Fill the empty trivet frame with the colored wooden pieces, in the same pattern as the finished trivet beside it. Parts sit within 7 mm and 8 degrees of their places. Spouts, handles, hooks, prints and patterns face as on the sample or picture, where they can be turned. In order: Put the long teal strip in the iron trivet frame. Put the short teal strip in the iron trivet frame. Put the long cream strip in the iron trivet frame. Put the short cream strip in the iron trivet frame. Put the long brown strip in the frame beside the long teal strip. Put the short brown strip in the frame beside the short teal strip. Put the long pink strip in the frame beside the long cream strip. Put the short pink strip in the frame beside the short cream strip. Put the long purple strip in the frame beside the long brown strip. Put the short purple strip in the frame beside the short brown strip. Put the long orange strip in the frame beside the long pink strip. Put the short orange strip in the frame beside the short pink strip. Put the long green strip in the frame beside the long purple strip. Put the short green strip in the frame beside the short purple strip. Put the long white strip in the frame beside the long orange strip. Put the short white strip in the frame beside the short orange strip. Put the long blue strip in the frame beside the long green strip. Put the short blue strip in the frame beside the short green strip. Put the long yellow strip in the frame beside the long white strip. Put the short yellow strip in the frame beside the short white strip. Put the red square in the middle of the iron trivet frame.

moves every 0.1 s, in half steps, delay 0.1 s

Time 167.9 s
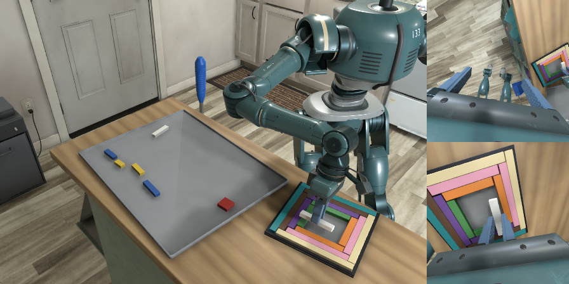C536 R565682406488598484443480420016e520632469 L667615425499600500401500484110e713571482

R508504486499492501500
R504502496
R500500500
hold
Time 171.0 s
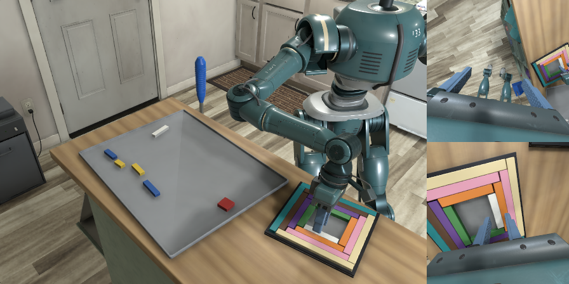C536 R562682407488598483441479422030e518632471 L666615425499600500401500484110e713571482

R428478570497528497500
R421488577500532497500
R423496578501532496500
R421500577498532496500
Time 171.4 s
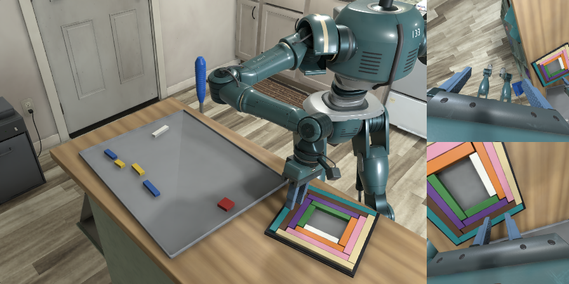C536 R547679422487598484425480437030e504625488 L666615425499600500401500484110e713571482

R421500577498532496500
R423500578501532496500
R421500577501532496500
R422500575501532496500
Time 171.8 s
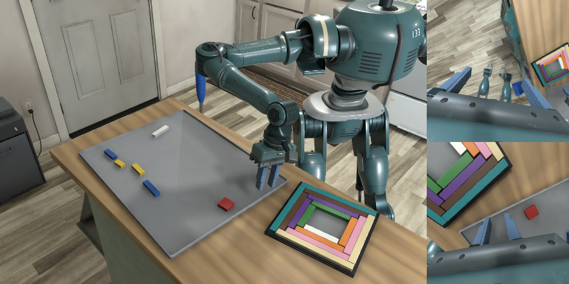C536 R530679439486598487412482457030e496613508 L666615425499600500401500484110e713571482

R422500575500530494500
R424500577500530494500
R423500578501532496500e508442590
R421500577501532496500e515452583
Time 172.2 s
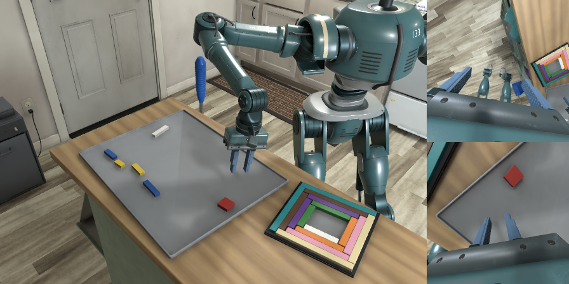C536 R515679454487599489404485476030e496602524 L666615425499600500401500484110e713571482

R422500575500532494500e519458582
R422500575500532494500
R422500575501532496500
R422500575503530494500
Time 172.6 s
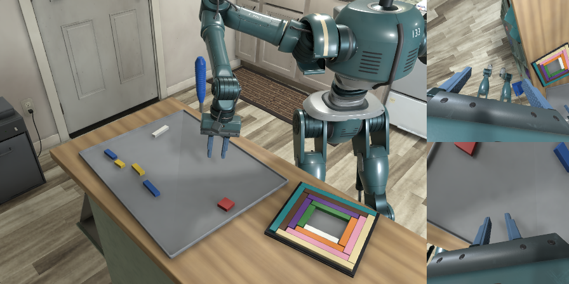C536 R497679472489599492401489502030e501591544 L666615425499600500401500484110e713571482

R422500575503530494500
R422500575503532494500e521490548
R422500575503532494500
R422500575501530493500
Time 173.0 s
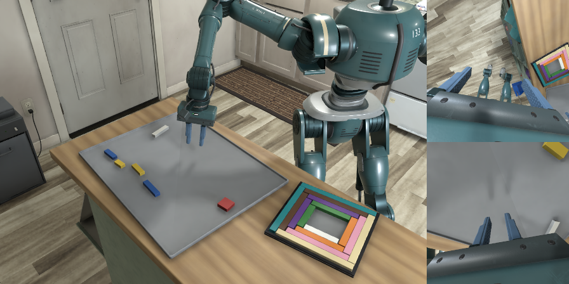C536 R480679489492600496403493525030e506588554 L666615425499600500401500484110e713571482

R421500577503530494500
R423502578503532494500
R425504575503532494500e503516517
R428512570503528494500e497524511
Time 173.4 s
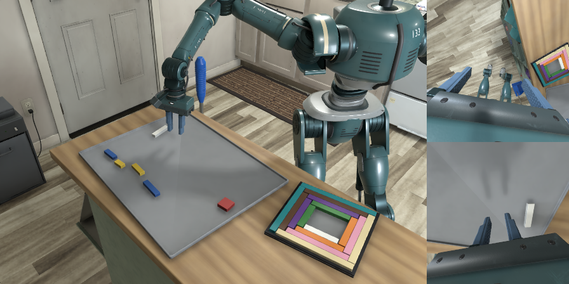C536 R464679506497600498412498547030e507590559 L666615425499600500401499484110e713571482

R438520559503524494500e493524502
R454520545503518497500e491520497
R471514530501512499500
R486506514
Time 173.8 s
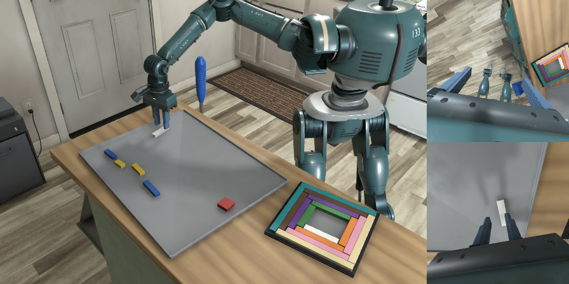C536 R454683516500600500419500559030e506594559 L666615425499600500401500484110e713571482

hold
hold
hold
hold
hold
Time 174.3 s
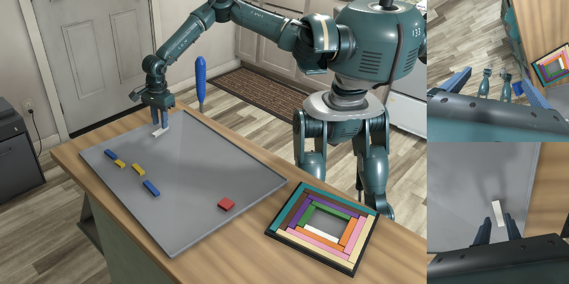C536 R453683516500600500419500559030e506594559 L666615425499600500401500484110e713571482

hold
R497512500
R496524502
R497526500
R500520500
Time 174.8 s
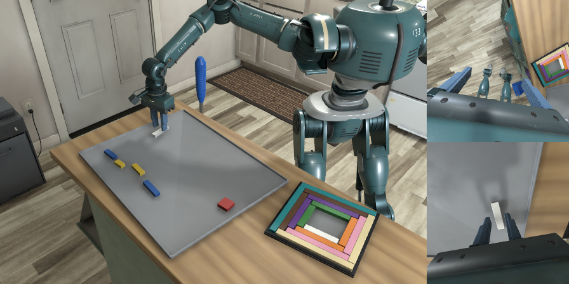C536 R452687517500600500419500559030e505596558 L666615425500600500401500484110e713571482

R500512500
hold
hold
R500500500500500500480
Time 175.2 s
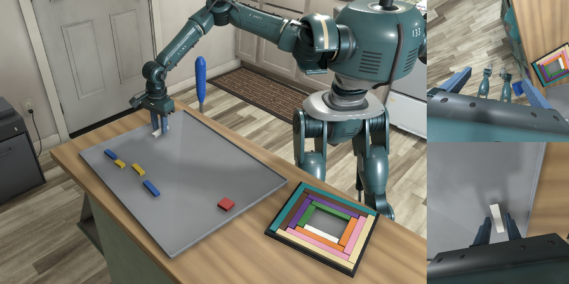C536 R452688517500600500419500559030e504597557 L666615425499600500401500484110e713571482

hold
hold
hold
hold
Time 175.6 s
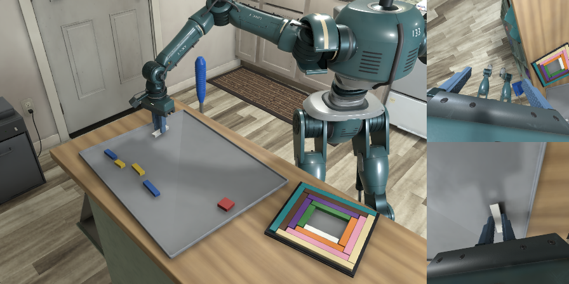C536 R452688517500600500419500559016e504597557 L666615425499600500401500484110e713571482

R501500499500500500494
hold
R500500500
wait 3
R500484500
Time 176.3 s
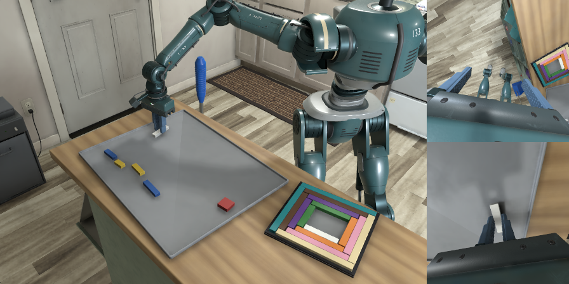C536 R453688516500600500419500559016e504597557 L666615425499600500401500484110e713571482

R504470498
R521464484
R540466467500500497500
R564472448e508476500
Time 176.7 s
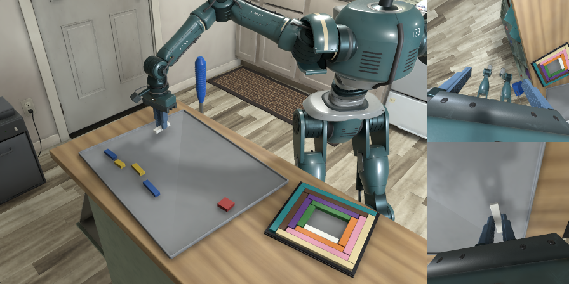C536 R457682513500600500419500559016e506592558 L666615425500600500401500484110e713571482

R579480435498500496500
R586490427497498497500
R586496427496498496500
R589500427497500494500
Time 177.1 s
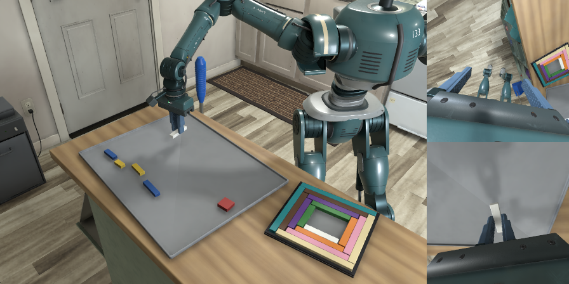C536 R474679498502600498419503558016e507588556 L666615425500600500401500484110e713571482

R587500426497500494500e487502473
R587500426e484508471
R586500427497498497500
R588502429498498496500
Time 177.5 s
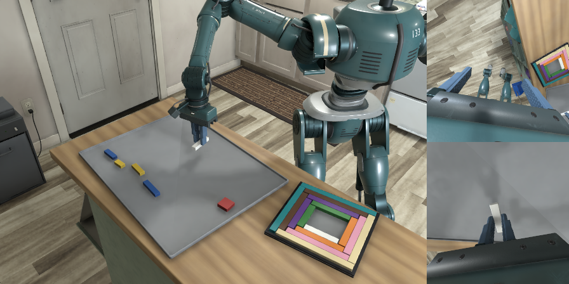C536 R491679484504600497419505558016e504588551 L666615425500600500401500484110e713571482

R588500429497500494500
R585500429
R586500427496500496500
R586500427496498496500
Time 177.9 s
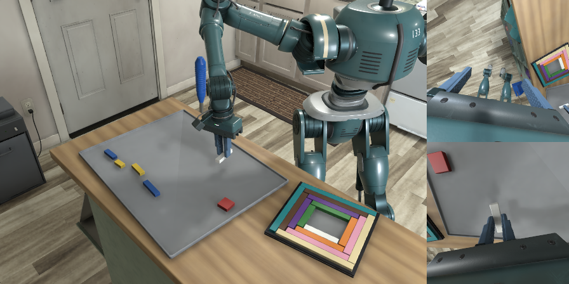C536 R511679466507600495419509557016e499592537 L666615425500600500401500484110e713571482

R586500427e479552433
R586500427498500496500
R587500426497500494500
R586500427
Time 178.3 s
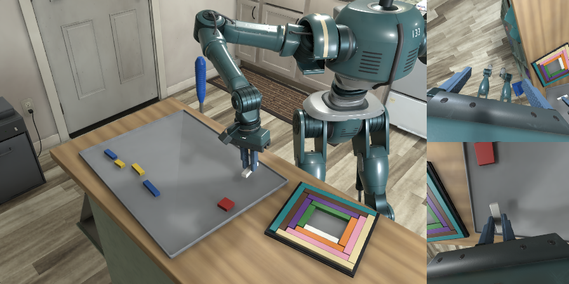C536 R530679450511599493419512557016e495604521 L666615425500600500401500484110e713571482

R586500427497498497500
R585500426496498496500
R586500427
R586500427497500497500
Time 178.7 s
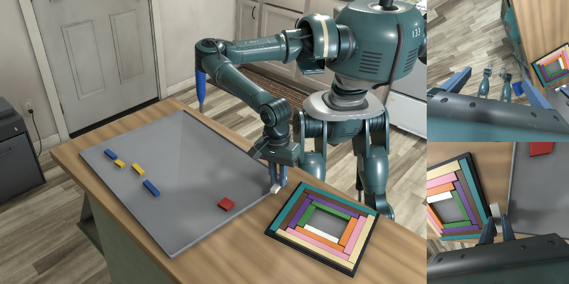C536 R548679435513599492418515556016e498619501 L666615425500600500401500484110e713571482

R586500427496500496500
R586500427
R586500427497498497500
R579508432496498496500e561532425
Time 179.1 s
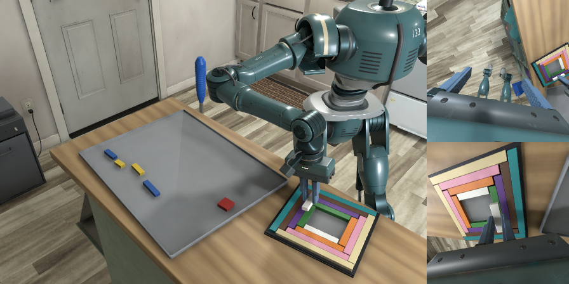C536 R567679419515598490418518555016e509630481 L666615425500600500401500484110e713571482

R571518440e555524439
R550518456e541514457
R532512472499500499500e528510474
R515504487
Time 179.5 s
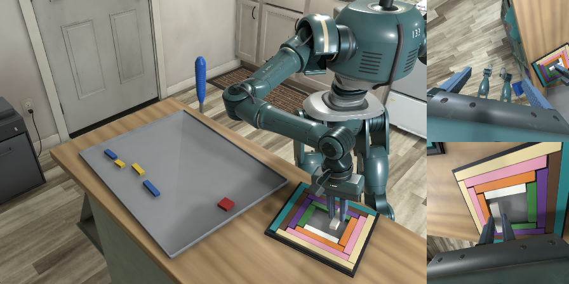C536 R578682409516598489419520554016e519634471 L667615425500600500401500484110e713571482

hold
hold
hold
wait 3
R500510497499500499500
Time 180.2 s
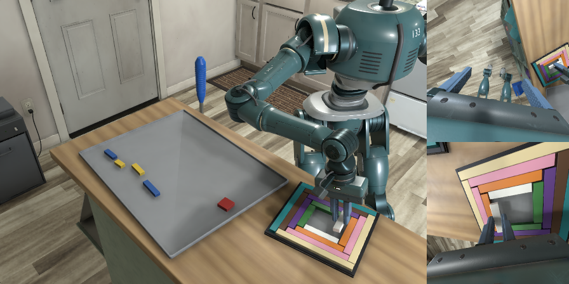C536 R579682408517598489419520554016e519634471 L666615425500600500401500484110e713571482

R501520496
R501524496
R501524499
R504516498
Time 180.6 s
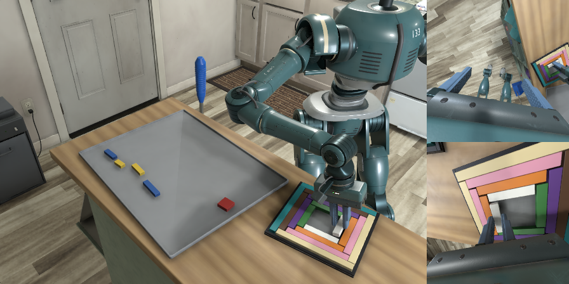C536 R579687408517598488419521554016e520636471 L666615425499600500401500484110e713571482

R507508496
hold
R501500499500500500510
R501500499499500499508
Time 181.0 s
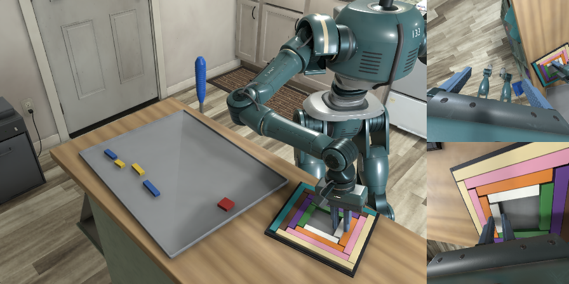C536 R580688407517598488419521554020e521636470 L666615425499600500401500484110e713571482

hold
hold
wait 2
R500488500
R496476502501500501506
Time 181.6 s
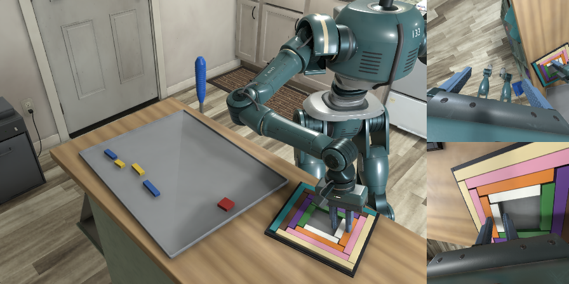C536 R580688407518598488419522554024e520636470 L666615425499600500401500484110e713571482

R476468510500492503500
R451470519497484503500
R423472529497474503500
R405476536499468504500
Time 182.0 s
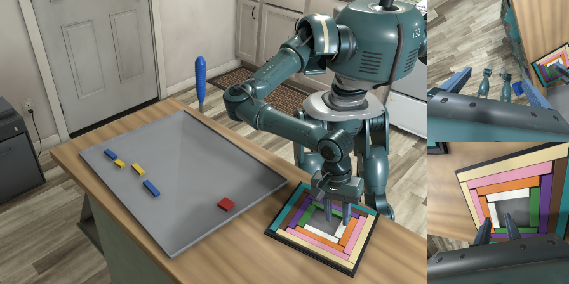C536 R573681410517598488414521547030e514632476 L666615425499600500401500484110e713571482

R398486541497466506500
R398496541497464506500
R396500539499464507500
R396500539499464507500
